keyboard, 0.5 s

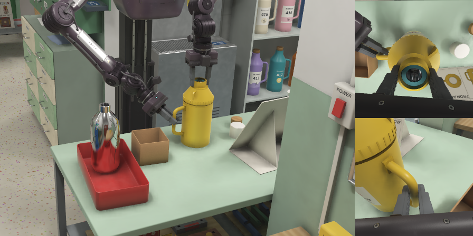R 33 812 1681, 79 54 -29, -35 0 -94, 13. L 119 672 1730, 0 100 0, 93 0 36, 50. Base. Camera 924, 2 43 90, 100 -5 0

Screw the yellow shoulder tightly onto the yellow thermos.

R> x13 L> f1 e59 x14
